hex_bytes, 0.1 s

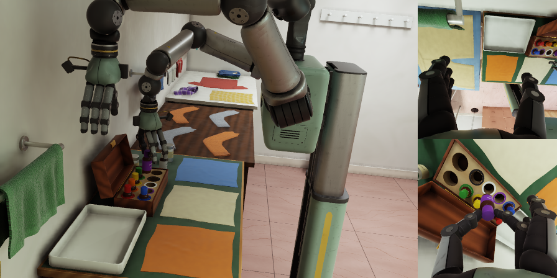R -171 551 1408, 0 100 -1, 66 -1 -75, 17, tips 0 -17 144, 23 78 145, 0 18 146, -23 78 145. L -223 310 989, 0 100 0, 9 0 100, 126, tips 0 76 145, 23 -74 147, 0 -74 147, -23 -74 147. Base. Camera 733, 3 33 94, 100 -8 0

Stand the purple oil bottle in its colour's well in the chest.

7BB895810800800800FBF800800800800800800800800800800800800800800800800800800000800800800800800800800800800800800800800800800
